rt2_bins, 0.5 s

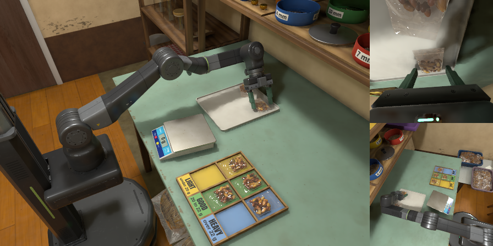R 815 -162 24, -5 -56 -82, 100 -9 0, 72. Base. Camera 161 -865 781, 28 68 -68, 90 -42 -5

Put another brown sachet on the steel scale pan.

0 128 128 128 128 128 128 129 128 128 128
